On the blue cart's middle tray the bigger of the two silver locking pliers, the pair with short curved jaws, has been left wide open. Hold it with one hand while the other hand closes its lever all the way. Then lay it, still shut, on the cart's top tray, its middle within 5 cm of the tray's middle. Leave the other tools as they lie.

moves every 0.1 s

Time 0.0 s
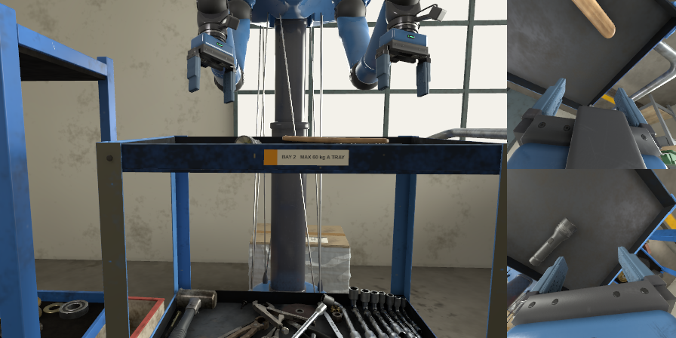C507 R476482456501596472431481430094e480459544 L584480450495597475596512525094e590458537

hold
R501500502498500500500 L498499503499497502500
R503501505495500499500 L496499507498493505500
R506502511490501498500 L492499516497486511500
R509502518485502498500 L487498527496477517500
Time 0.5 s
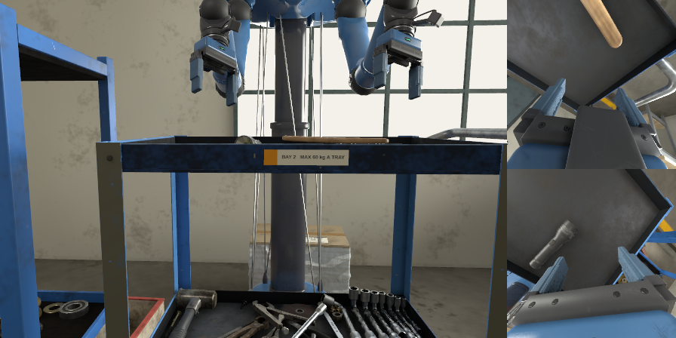C507 R478483458502592462430474433094e481464550 L581480454488595470588524540094e590461541

R513503527482502497500 L482499538497469524500
R516504534481502495500 L479501547501465529500
R517505538483502493500 L478505552507464532500
R516506539486502493500 L478509553512464533500
R515509538489502493500 L479513551517466532500
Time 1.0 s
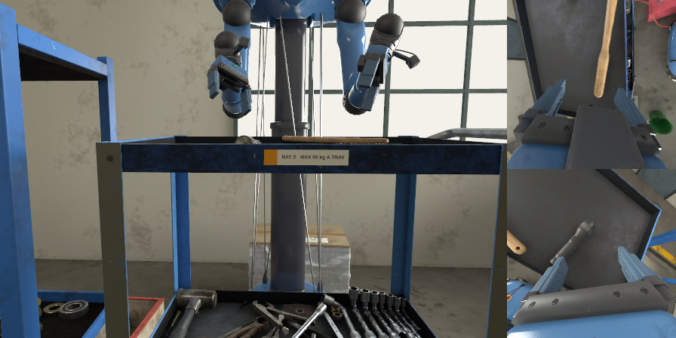C507 R487485478509576435424463446094e483480582 L570482481461584462522549585094e592477566

R515512537491503492500 L479517550522468531500
R515514537493503491500 L480521549527469530500
R515516538495502491500 L481525548530470529500
R514519537497503490500 L481528544534471527500
R514522535498504490500 L482529539536472525500
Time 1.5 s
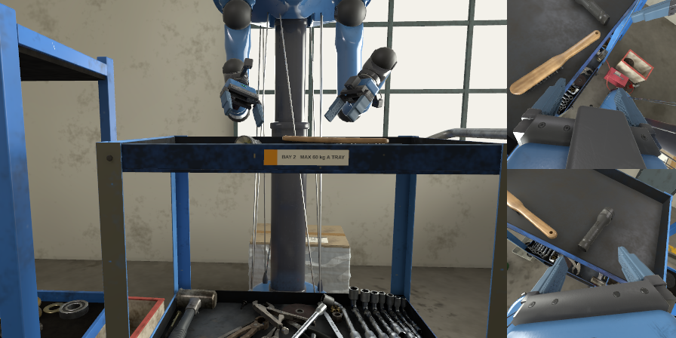C507 R495494498517566427416471455094e484482614 L560495506436573476455490589094e592482592

R514525532498505489500 L483533531539474524500
R513529528498506487500 L484538523541476522500
R510531520499507486500 L486540513538479518500
R506529509499507487500 L488541503534483514500
R502523501498507490500 L492534497525488510500
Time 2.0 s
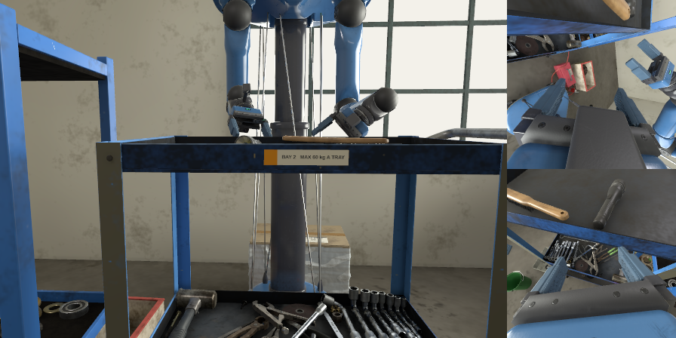C507 R500510509522559422406491467094e482478634 L552516515419558494443426535094e592483599

R500515497499505493500 L496523495514494505500
R500508498 L499512497506498501500
R500502499500501499500 L500503499502500500500
hold
L500500501
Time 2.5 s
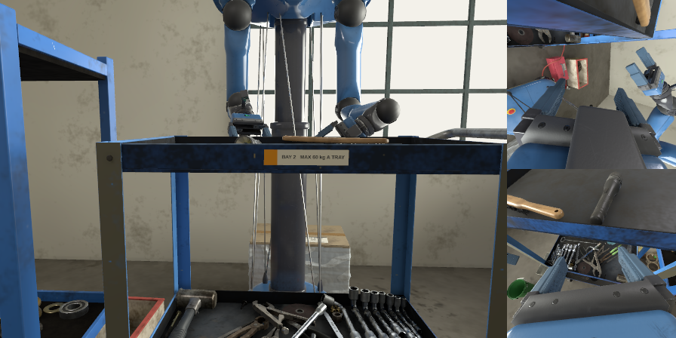C507 R500513508522557421405495470094e482478634 L552520514418556496445421526094e592483595

hold
R500501500 L500501500
R500504500e500504500 L500503500e500504501
R500508500e500508500 L500507500e500508500
R500511500e500512500 L500511500e500512500
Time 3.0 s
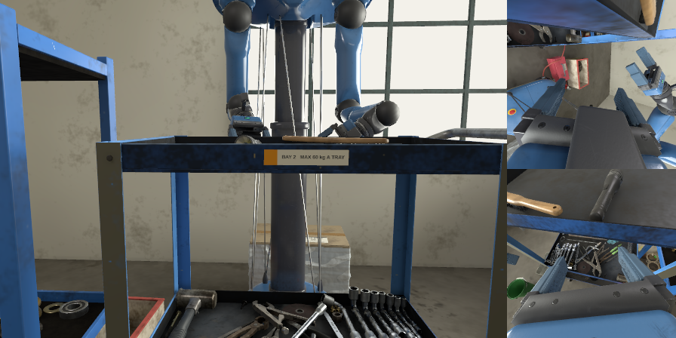C507 R500515508522557421405495470094e482479635 L551523514418557496445421527094e592484595

R500514500e500515500 L500514500e500515500
R500517500e500519500 L500518500e500519500
R500520500e500521500 L500521500e500521500
R500524500e500521500 L500524500e500521500
R500526500e500520500 L500525500e500520500
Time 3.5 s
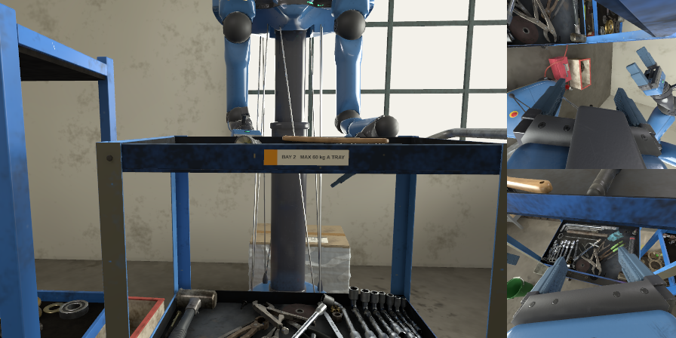C507 R500527508522557421405495470094e482490634 L551535514418557496445421527094e592494595

R500524500e500520500 L500523500e500520500
R500520500e500520500 L500520500e500520500
R500519500e500520500 L500519500e500520500
R500519500e500520500 L500520500e500520500
R500519500e500520500 L500519500e500520500
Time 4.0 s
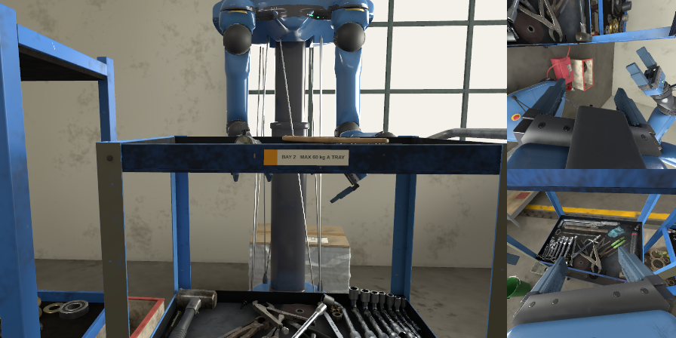C507 R500537508522557421405495470094e482501634 L551545514418557496445421527094e592506595

R500519500e500520500 L500519500e500520500
R500519500e500520500 L500519500e500520500
R500519501e500520501 L500519500e500520501
R500520501e500520500 L500520500e500520500
R500520500e500520500 L500520500e500520500
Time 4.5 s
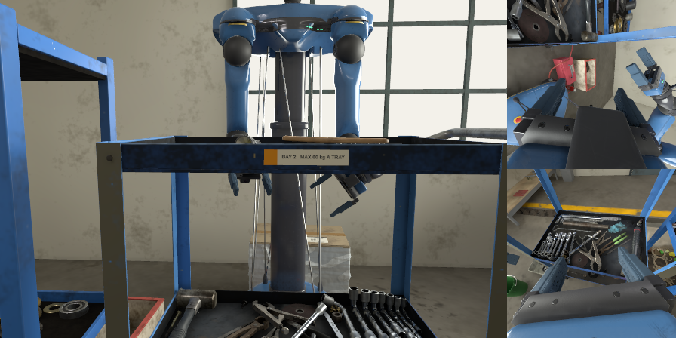C507 R500549508522557421405495470094e482512635 L551557514418557496445421527094e592517595

R500519500e500520500 L500519500e500520500
R500519500e500520500 L500519500e500520501
R500521500e500520500 L500520500e500520501
R500520500e500520500 L500520500e500520500
R500519500e500520500 L500519500e500520500
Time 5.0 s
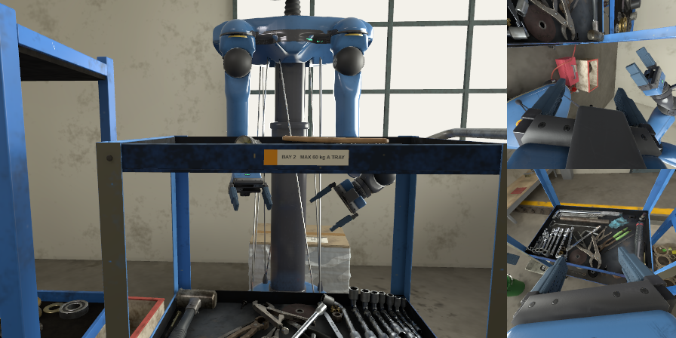C507 R500560508522557421405495470094e482523634 L551568514418557496445421527094e592528595

R500518500e500520500 L500519500e500520501
R500520500e500520500 L500520500e500520501
R500520500e500520500 L500520500e500520501
R500520500e500520500 L500520500e500520501
R500519500e500520500 L500519500e500520501
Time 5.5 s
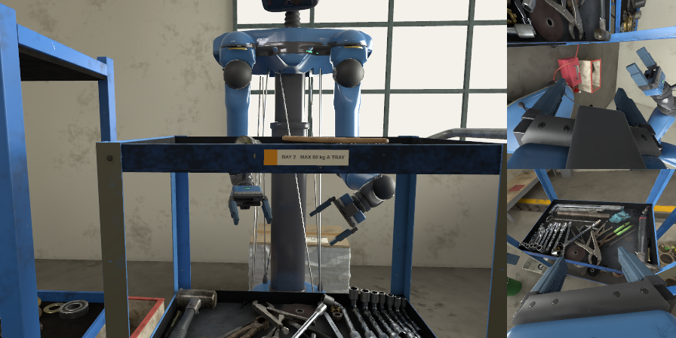C507 R500572508522557421405495470094e482534634 L551579514418557496445421527094e592539595

R500519500e500520500 L500519500e500520501
R500519500e500520500 L500519500e500520501
R500521500e500520500 L500521500e500520500
R500520500e500520500 L500520500e500520501
R500519500e500520500 L500519500e500520501
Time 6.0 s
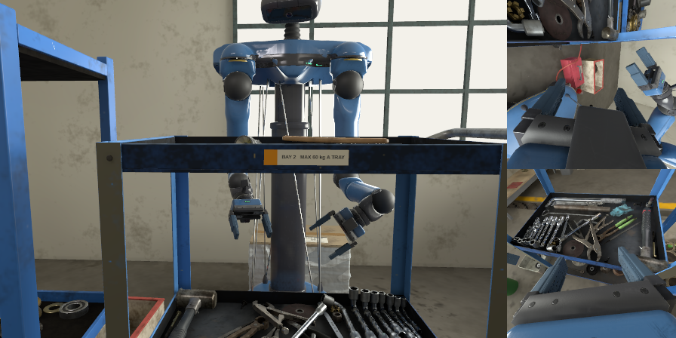C507 R500583508522557421405495470094e482545634 L551590514418557496445421527094e592550595

R500519500e500520500 L500519500e500520501
R500519500e500520500 L500519500e500520501
R500520500e500520500 L500520500e500520501
R500520500e500520501 L500520500e500520501
R500517501e500520501 L500517500e500520501
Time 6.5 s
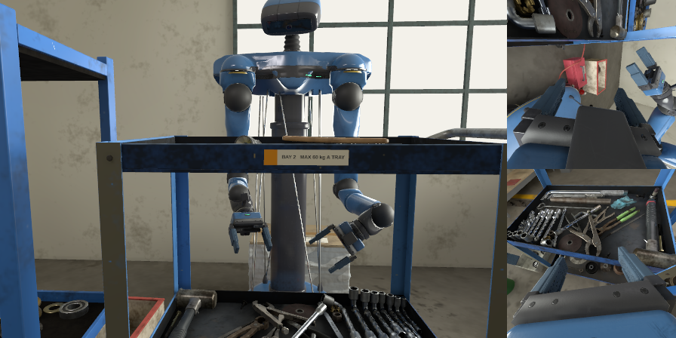C507 R500593508522557421405495470094e482556634 L551601514418557496445421527094e592561595

R500514501e500520501 L500514500e500520501
R500511500e500515500 L500511500e500515501
R500507500e500508500 L500507501e500508501
Re500503500 Le500503501
hold
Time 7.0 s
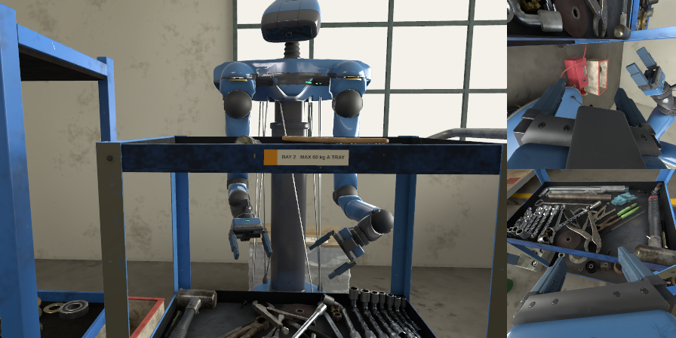C507 R500597508522557421405495470094e482563635 L551605514418557496445421527094e592568596

hold
R501502495500500501494
R503505489500499502478
R505508480500499503500
R506512471500498505460
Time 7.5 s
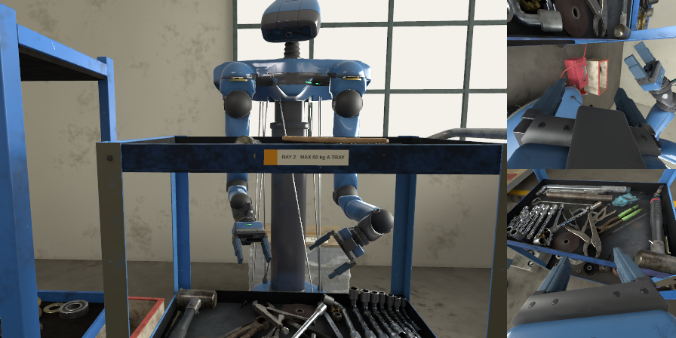C507 R502600502520558421405492469072e482564629 L551605514418557496445421527094e592568596

R508515463500498506470
R510516459500498507468
R509514461499498507500
R508512468499498506491
R505509478500498504500 L500500500
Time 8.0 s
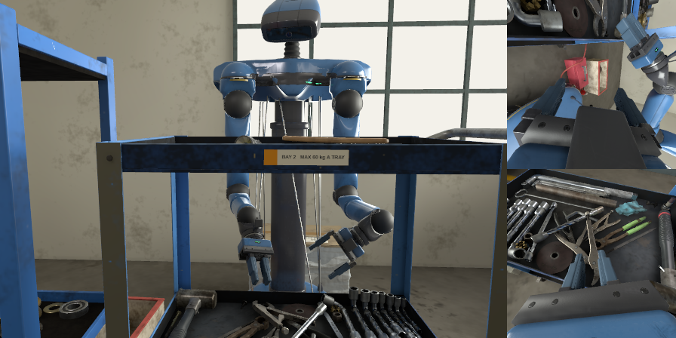C507 R506608482517560421408480465027e484568608 L551605514418557496445421527094e592568595

R503505487500499502500
R501502494
hold
R500500501
hold
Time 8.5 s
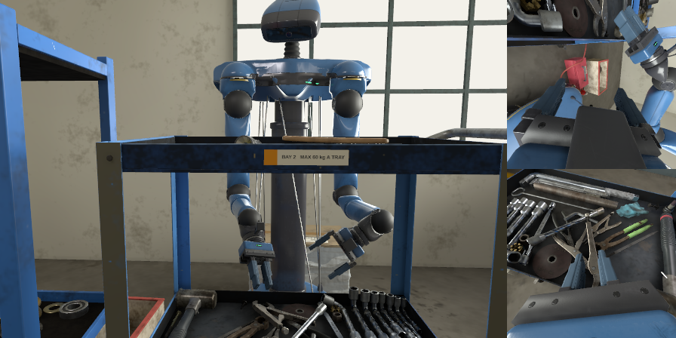C507 R506609479516560422409479465027e484568604 L551605514418557496445421527094e592568595

hold
hold
R501504495
R502508489
R504514481
R506518474499500500500
